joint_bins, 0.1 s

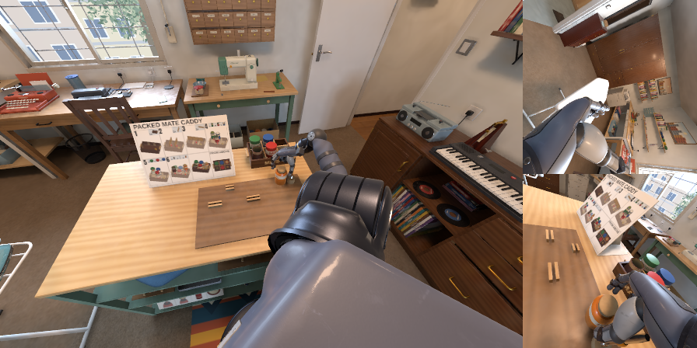R joints -18 36 52 90 69 -82 -35, 326 -589 90, 0 21 -98, 100 -2 0, 70, tips 15 4 124, 23 89 126, 6 89 125, -10 40 66, -21 39 60. L joints 47 39 -7 132 9 -97 148, 555 336 573, 96 -23 17, -28 -86 42, 96, tips 15 12 123, 21 -106 124, 4 -106 125, -13 -107 122, -28 -104 102. Torso joints 780. Base. Head -57 47. Camera 94 -66 675, 37 -56 -74, -83 -55 0

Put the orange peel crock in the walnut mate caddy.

128 127 127 126 128 129 126 127 128 128 128 128 128 128 128 128 128 128 128 128 128 128 128 128 128 128 128 128 128 128 255 128 128 128 128 128 128 128 128 128 128 128 128 128 128 128 128 128 128 128 128 128
